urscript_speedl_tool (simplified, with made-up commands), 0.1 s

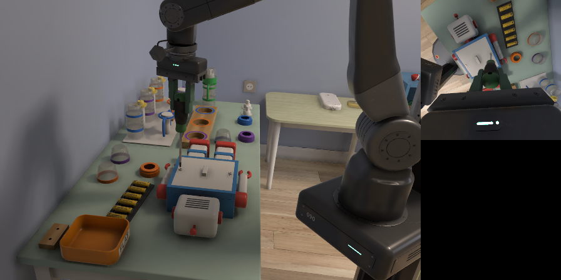R -56 326 834, 0 100 0, -89 0 45, 31. Base. Camera 585, 2 45 89, 100 -4 0

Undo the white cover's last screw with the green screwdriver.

speedl(in_tool([0.007, -0.002, 0.019, 0.00, 0.00, 0.00]), a=5)
rq_move(206)
set_base([0.000, 0.000, 0.00])
